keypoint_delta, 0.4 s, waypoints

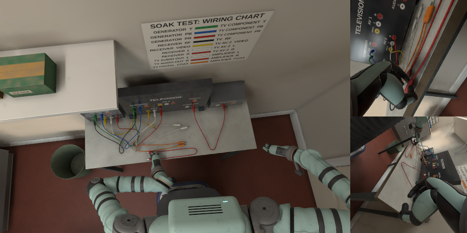R 453 1094 167, 7 91 40, -98 0 19, 8, tips 15 24 90, 15 54 92, 5 36 62. L -116 1213 122, -41 90 17, 5 21 -98, 2, tips 14 -28 90, 15 -48 91, 6 -36 59. Base. Camera 1218, 0 96 28, 100 0 0

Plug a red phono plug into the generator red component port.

R500500500504500499495500501t500500500i500500499m500500500 L500474500500500505501501496t501495498i501504499m500500496 B500500500
